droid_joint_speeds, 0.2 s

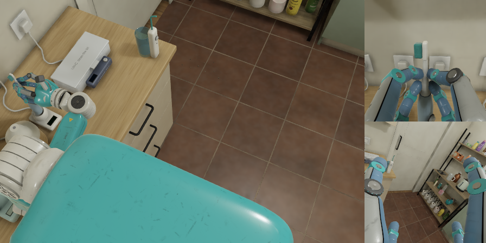R joints -4 45 37 120 116 -67 67, 380 -384 1286, 63 78 -7, 73 -62 -29, 126, tips 0 -73 123, 72 0 123, 0 72 123, -72 0 123. L joints -10 15 8 108 -73 -89 -145, 260 617 1046, -8 100 0, 71 5 70, 13, tips 0 11 123, 11 0 122, 0 -14 122, -15 0 123. Torso joints 608. Camera -53 -82 1952, 40 19 -89, 43 -91 0

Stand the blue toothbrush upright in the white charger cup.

[0.00, 0.00, 0.00, 0.00, 0.00, 0.00, 0.00, 0.00, 0.000, 0.000, 0.000, 0.000, 0.000, 0.000, 0.000, 0.000, 0.000, 0.000, 0.000, 0.000, 0.21, -0.01, 0.13, -0.30, -0.06, -0.17, 0.05, 1.00, 0.000, 0.000, 0.000, 0.000, 0.000, 0.000, 0.000, 0.000, 0.000, 0.000, 0.000, 0.000, 0.000]
